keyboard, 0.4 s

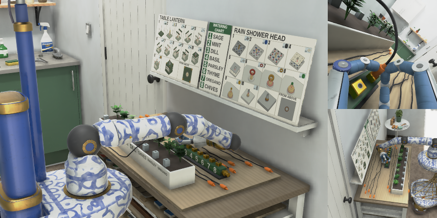R 57 691 1748, -88 5 47, 45 -19 87, 7, tips 0 -14 133, 9 8 131, -4 8 131. Base. Camera 1623, 0 31 95, 100 0 0

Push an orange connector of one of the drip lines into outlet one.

> r6 s1 x7
